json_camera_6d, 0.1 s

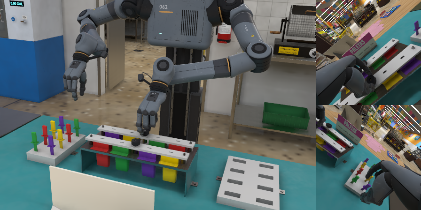R -324 -42 1313, -4 94 35, -34 31 -89, 27, tips 16 16 124, 26 76 125, 6 43 74, -13 40 66. L -40 85 1122, -4 94 34, 38 -31 87, 10, tips 17 -27 123, 25 -64 124, 6 -44 67, -13 -41 59. Base. Camera 622, 4 -94 -35
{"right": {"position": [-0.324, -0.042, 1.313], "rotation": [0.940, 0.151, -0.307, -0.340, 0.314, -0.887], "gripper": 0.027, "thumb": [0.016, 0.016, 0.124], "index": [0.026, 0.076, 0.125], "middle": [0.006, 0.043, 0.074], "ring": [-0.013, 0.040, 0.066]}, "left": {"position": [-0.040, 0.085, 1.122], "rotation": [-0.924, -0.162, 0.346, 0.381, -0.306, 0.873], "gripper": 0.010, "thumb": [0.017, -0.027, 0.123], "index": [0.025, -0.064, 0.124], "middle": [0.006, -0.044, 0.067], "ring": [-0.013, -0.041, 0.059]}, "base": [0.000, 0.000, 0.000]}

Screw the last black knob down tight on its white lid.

{"right": {"position": [-0.325, -0.042, 1.313], "rotation": [0.940, 0.151, -0.307, -0.340, 0.314, -0.887], "gripper": 0.027, "thumb": [0.017, 0.016, 0.124], "index": [0.026, 0.076, 0.125], "middle": [0.006, 0.043, 0.075], "ring": [-0.013, 0.040, 0.066]}, "left": {"position": [-0.041, 0.085, 1.122], "rotation": [-0.887, -0.189, 0.421, 0.460, -0.290, 0.839], "gripper": 0.000, "thumb": [0.020, -0.054, 0.114], "index": [0.023, -0.039, 0.113], "middle": [0.006, -0.044, 0.065], "ring": [-0.013, -0.042, 0.057]}, "base": [0.000, 0.000, 0.000]}
